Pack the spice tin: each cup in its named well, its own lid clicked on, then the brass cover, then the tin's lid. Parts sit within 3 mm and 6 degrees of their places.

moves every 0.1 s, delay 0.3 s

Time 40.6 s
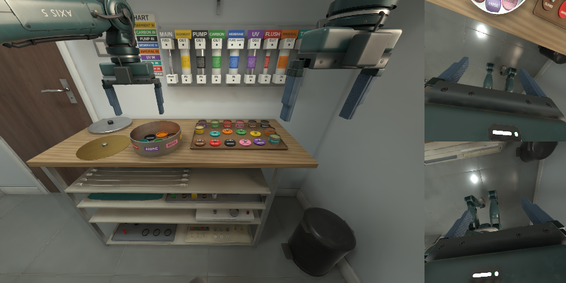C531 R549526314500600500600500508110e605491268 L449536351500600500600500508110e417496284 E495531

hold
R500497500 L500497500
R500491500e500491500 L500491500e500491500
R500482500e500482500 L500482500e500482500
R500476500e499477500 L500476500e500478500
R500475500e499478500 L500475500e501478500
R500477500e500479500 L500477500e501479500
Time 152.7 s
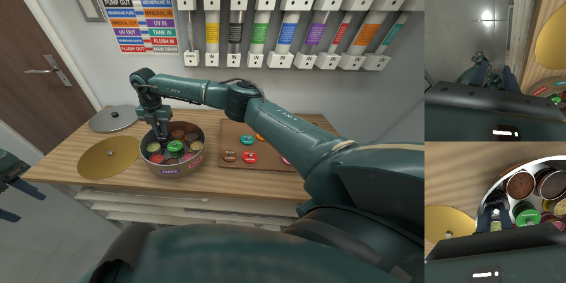C544 R449597359500600500599500488019e520545332 L402579282500600500533500595036e373515213 E474544

R544481504500503500511
R555494506500505500500
R557499505500505500500
R557501504499505499500
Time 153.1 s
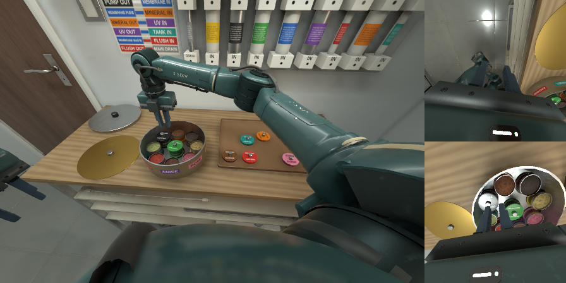C544 R458585359500600501599500487018e526539335 L402579282500600500533500595036e373515213 E474544

R556501504499505499500
R556501505500504500500
R556502505500504500500
R556505505499505500500
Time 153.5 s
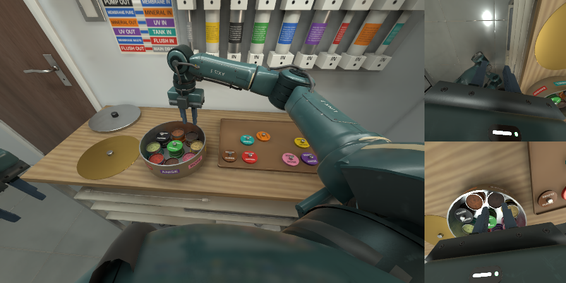C544 R482584361500600500598500479029e550540338 L402579282500600500533500595036e373515213 E474544

R555509505499505500500
R554512504500504499500
R554513504500504499500
R554514505500505500500
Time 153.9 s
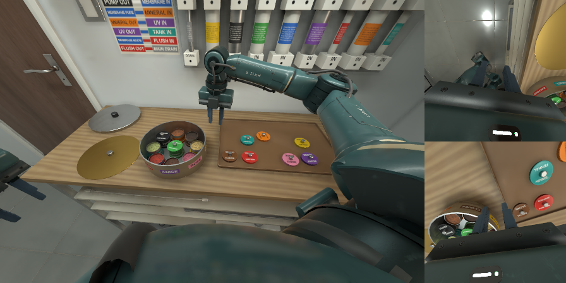C544 R507585364500600500596500473029e572541334 L402579282500600500533500595036e373515213 E474544

R554515505500505500500
R554515505499505499500
R553514505499504500500
R547512504500504500500
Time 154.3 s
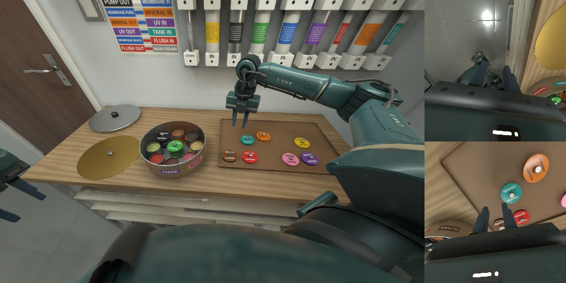C544 R530591365500600501594500466029e591543326 L402579282500600500533500595036e373515213 E474544

R539510503
R525507502500502499500
R513503501
R504501501500501500500
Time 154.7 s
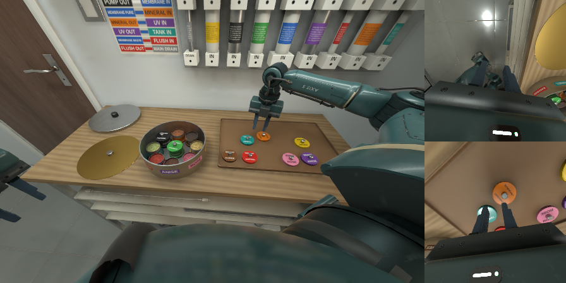C544 R552597367500600500592500460029e604543315 L402579282500600500533500595036e373515213 E474544

hold
hold
hold
hold
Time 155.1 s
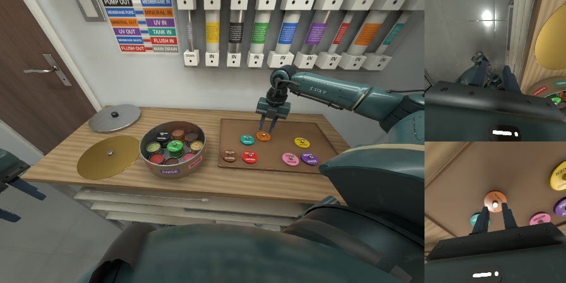C544 R557598368500600500591500459029e607543312 L402579282500600500532500595036e373515213 E474544

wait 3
R499505499
R500511499
R500515499
R501516500
R500512500
R500507500
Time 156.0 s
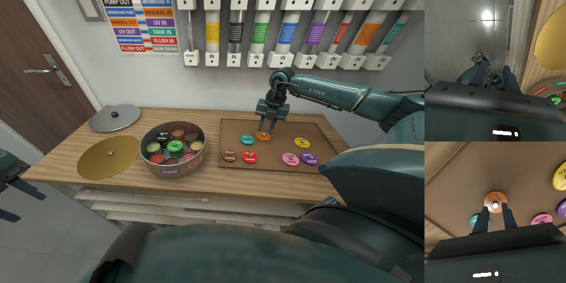C544 R557600367500600500591500459029e607543312 L402579282500600500533500595036e373515213 E474544

hold
hold
R500500500500500500479
hold
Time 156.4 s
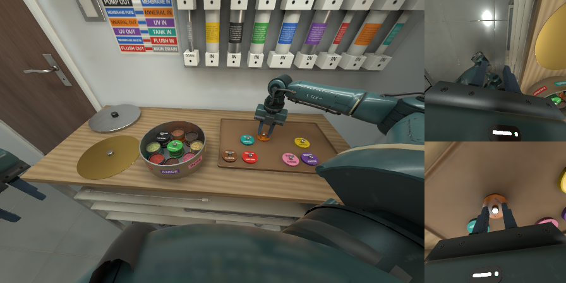C544 R557605367500600500591500459029e607544312 L402579282500600500533500595036e373515213 E474544

hold
hold
hold
hold
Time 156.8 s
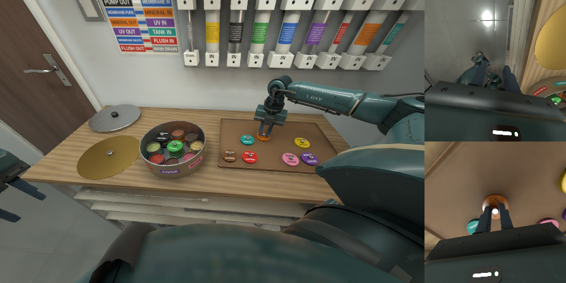C544 R557605367500600500591500459015e607545312 L402579282500600500533500595036e373515213 E474544

R500492500
R499481500500501500500
R496466500500503500500
R491456499500503500500e496490506
R477458499500503500500
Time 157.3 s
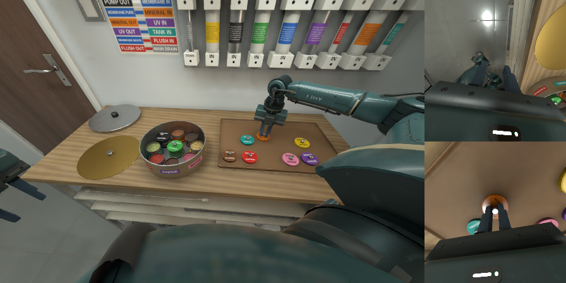C544 R557604367500600500591500459014e607544312 L402579282500600500533500595036e373515213 E474544

R464467499500504500500
R453481499500504499500
R447492499500504500500
R445499499500504500500
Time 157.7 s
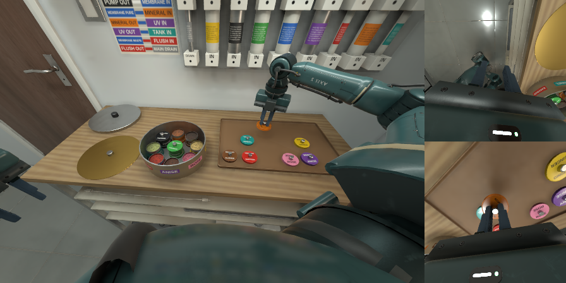C544 R552588367500600500589500455014e605541315 L402579282500600500532500595036e373515213 E474544

R445501499500503500500
R445502499500503500500
R445502498500504501500
R445502498500504501500e458496516
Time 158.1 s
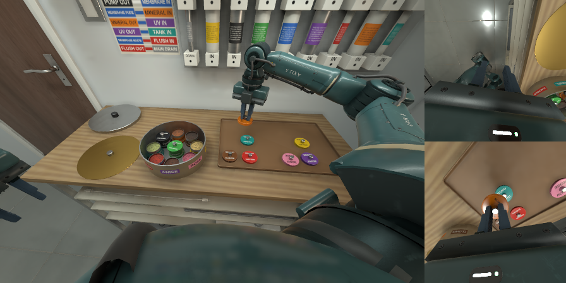C544 R530583367501600500586499450014e591541326 L402579282500600500533500595036e373515213 E474544

R445501499500503500500e455497513
R446501499500503500500e451500511
R446502498501504501500e451499508
R446502498501504501500
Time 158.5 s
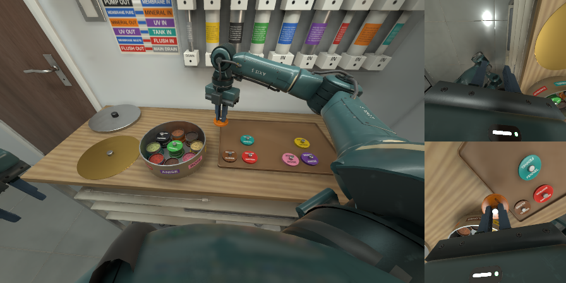C544 R506584366501600499583499445014e572541334 L402579282500600500533500595036e373515213 E474544

R446500498500503500500
R453501499500503500500
R461501499501503501500
R475501500
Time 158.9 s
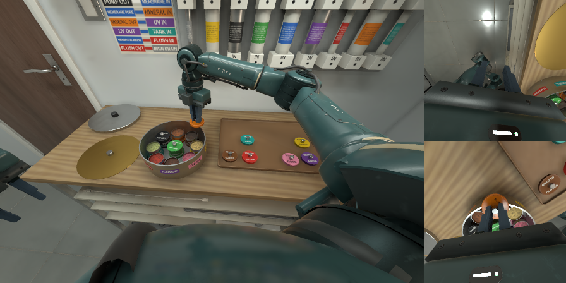C544 R482584365500600500580499440014e551540338 L402579281500600500533500595036e373515213 E474544

R488500500
R496500500500500500500
hold
R500500500
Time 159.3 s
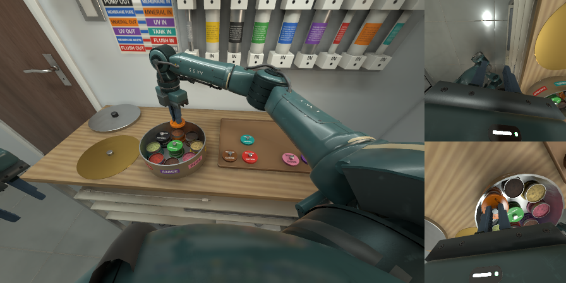C544 R465584365500600500578500437014e534539336 L402579282500600500533500595036e373514213 E474544

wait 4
R501500501
hold
hold
hold
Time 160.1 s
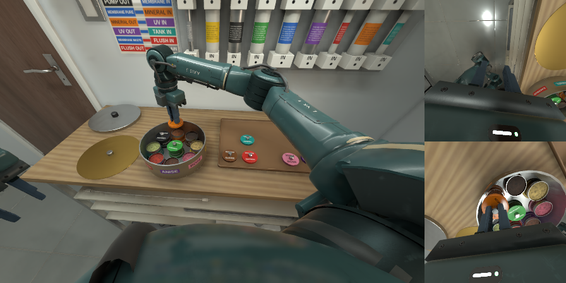C544 R464584365500600500578500438014e533539336 L402579282500600500533500595036e373515213 E474544

R500509499
R499518499
R499525500
R499527500
R500525500
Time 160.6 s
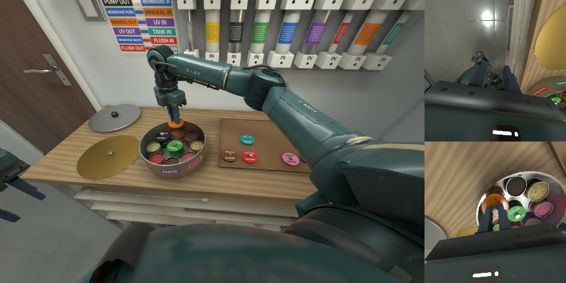C544 R464586365500600500578500437014e533540336 L402579282500600500533500595036e373515213 E474544

R500521500
R500515500
R500517500500500500510
R500517500499500499504
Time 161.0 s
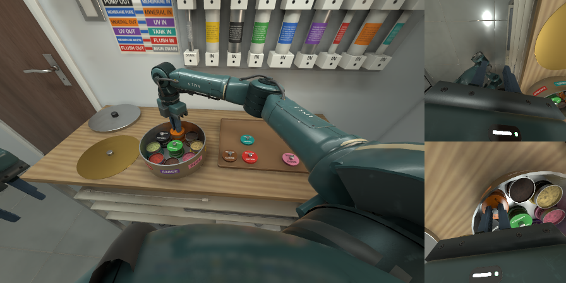C544 R464597365501600500578499438014e533545336 L402579282500600500533500595036e373515213 E474544

hold
R503517498499500499500
hold
hold
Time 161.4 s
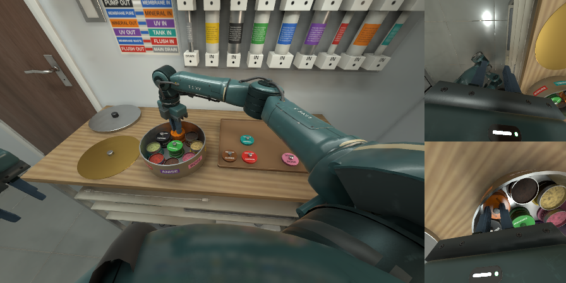C544 R463597366500600501578501437021e533546336 L402579282500600500533500595036e373515213 E474544

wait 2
R502510499
R502500499
R503482498
R506464497
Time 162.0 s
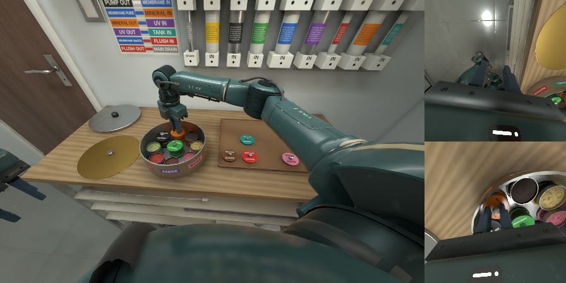C544 R464597366499600501578501437018e533546337 L402579282500600500533500595036e373515213 E474544

R519464490500503500500
R534477484500505500510
R544490481500507500500
R547497479500508500500
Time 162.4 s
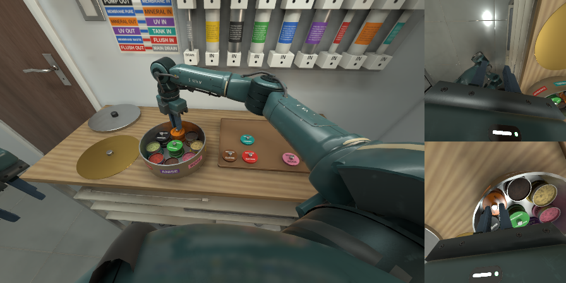C544 R465590365500600500578500437018e534542336 L402578282500600500533500595036e373514213 E474544

R548501477499508500500
R548501477499507500500
R547503478499507499500
R547507478499508499500
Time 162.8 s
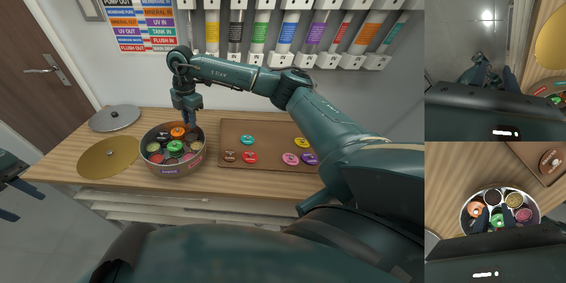C544 R482583357500600501572501430028e554541338 L402578282500600500533500595036e373515213 E474544

R544517480499508499500
R539525482500508500500
R530528486500507500500
R522525490499505500500
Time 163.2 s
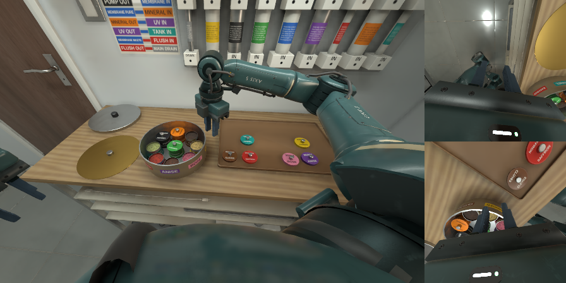C544 R502585347500600500564500423028e575543334 L402579282500600500533500595036e373515213 E474544

R513517494
R507509497500501499500
hold
hold
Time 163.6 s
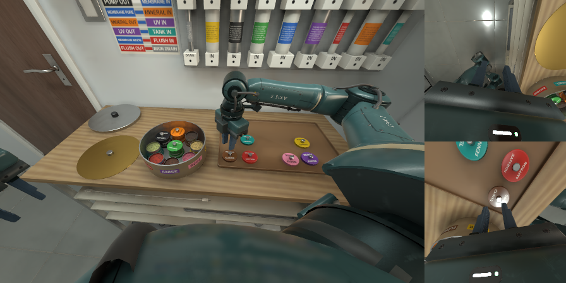C544 R516595341500600500556500417028e589546327 L402578282500600500532500595036e373515213 E474544

R500500500
hold
R500501500
R499505499
R499510499
R499514499
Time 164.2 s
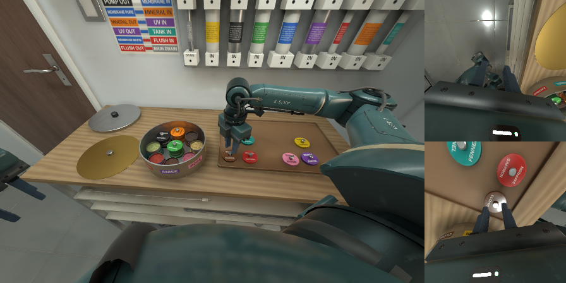C544 R518598340501600500555500416028e591547325 L402579282500600500533500595036e373515213 E474544

R500516499
R500512500
R500506500
R500502500
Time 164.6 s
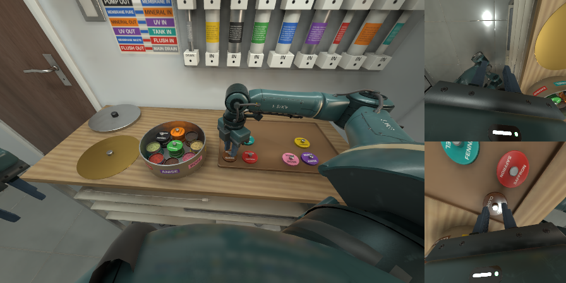C544 R517602339501600500555500416028e591548325 L402579282500600500533500595036e373515213 E474544

R500501500
R500500500500500500480
hold
hold
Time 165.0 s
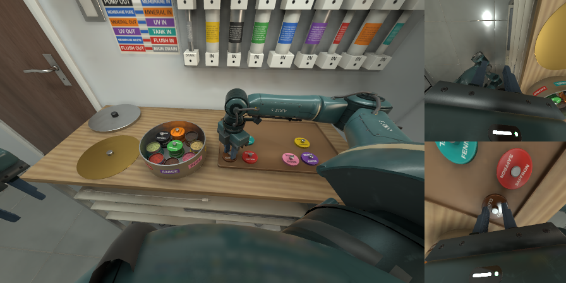C544 R517605339501600500555500416028e591549325 L402579282500600500533500595036e373515213 E474544

hold
hold
hold
hold
